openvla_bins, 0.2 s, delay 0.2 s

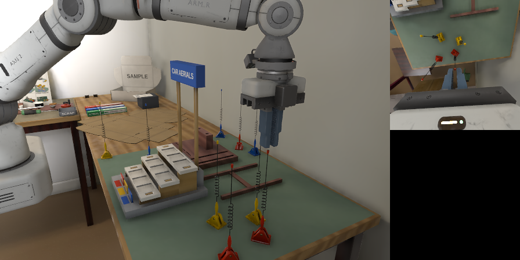R 145 20 532, 1 94 33, 92 -14 37, 9. Base. Camera 431, -1 -95 -33

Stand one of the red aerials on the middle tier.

128 136 130 128 128 128 39 128 128 128
